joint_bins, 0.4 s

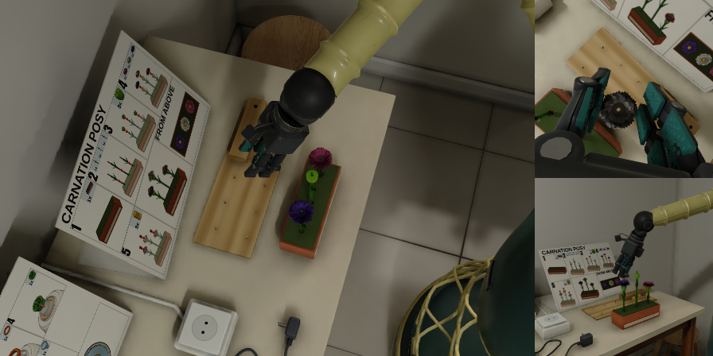R joints 142 36 53 118 -72 -53 42, 689 -61 187, 38 21 -90, 47 -88 0, 44. Torso joints 438. Base. Camera 451 449 1382, 16 -37 -92, -95 -30 -4

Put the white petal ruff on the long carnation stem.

157 117 127 138 137 109 196 78 128 128 128 128
